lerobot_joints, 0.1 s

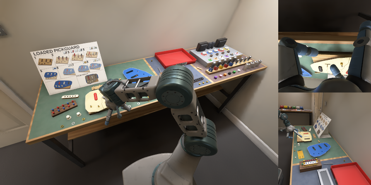R joints 53 -111 25 99 28 43 -15, 496 172 43, 37 -5 -93, 58 79 20, 53, tips 0 -36 133, 124 0 138, 0 36 133, -124 0 139. Torso joints 475. Base. Head -13 47. Camera 18 145 648, 67 -16 -73, -23 -97 0
{"j1.pos": 53.1, "j2.pos": -111.1, "j3.pos": 25.0, "j4.pos": 98.7, "j5.pos": 27.8, "j6.pos": 42.9, "j7.pos": -15.1, "grip.pos": 33, "thumb_x.pos": 0.0, "thumb_y.pos": -35.7, "thumb_z.pos": 132.8, "index_x.pos": 124.0, "index_y.pos": 0.0, "index_z.pos": 138.1, "middle_x.pos": 0.0, "middle_y.pos": 35.8, "middle_z.pos": 132.9, "ring_x.pos": -123.6, "ring_y.pos": 0.0, "ring_z.pos": 138.5, "t1.pos": 475.2, "forward.pos": 0.0, "left.pos": 0.0, "turn_left.pos": 0.0, "pan.pos": -13.2, "tilt.pos": 46.6}

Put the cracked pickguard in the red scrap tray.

{"j1.pos": 51.0, "j2.pos": -117.6, "j3.pos": 27.1, "j4.pos": 96.9, "j5.pos": 38.3, "j6.pos": 40.3, "j7.pos": 2.0, "grip.pos": 32, "thumb_x.pos": 0.0, "thumb_y.pos": -36.0, "thumb_z.pos": 132.7, "index_x.pos": 123.9, "index_y.pos": 0.0, "index_z.pos": 138.2, "middle_x.pos": 0.0, "middle_y.pos": 35.9, "middle_z.pos": 132.6, "ring_x.pos": -123.7, "ring_y.pos": 0.0, "ring_z.pos": 138.1, "t1.pos": 474.7, "forward.pos": 0.0, "left.pos": 0.0, "turn_left.pos": 0.0, "pan.pos": -13.2, "tilt.pos": 46.6}
